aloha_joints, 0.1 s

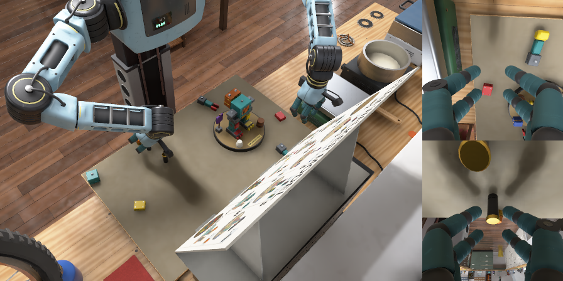R joints 85 65 -113 122 -82 85 -37, 259 -244 917, -50 -1 -86, 3 -100 0, 26, tips 19 -22 131, 19 21 131, -19 21 131, -19 -21 131. L joints 94 32 -104 77 -84 79 -44, 553 169 986, 0 0 -100, 3 -100 0, 31, tips 19 24 131, 19 -24 131, -19 -23 131, -19 23 131. Torso joints 766. Base. Camera 853 -526 1796, -42 40 -81, 67 74 2
[1.634, 0.561, -1.815, 1.350, -1.472, 1.376, -0.764, 0.28, 0.019, 0.024, 0.131, 0.019, -0.024, 0.131, -0.019, -0.023, 0.131, -0.019, 0.023, 0.131, 1.481, 1.128, -1.976, 2.128, -1.426, 1.478, -0.639, 0.24, 0.019, -0.022, 0.131, 0.019, 0.021, 0.131, -0.019, 0.021, 0.131, -0.019, -0.021, 0.131, 0.766, 0.000, 0.000, 0.000]

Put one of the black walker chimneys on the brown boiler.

[1.634, 0.561, -1.815, 1.350, -1.471, 1.376, -0.764, 0.28, 0.019, 0.024, 0.131, 0.019, -0.023, 0.131, -0.019, -0.023, 0.131, -0.019, 0.023, 0.131, 1.477, 1.128, -1.978, 2.126, -1.433, 1.472, -0.640, 0.24, 0.019, -0.022, 0.131, 0.019, 0.021, 0.131, -0.019, 0.022, 0.131, -0.019, -0.022, 0.131, 0.766, 0.000, 0.000, 0.000]
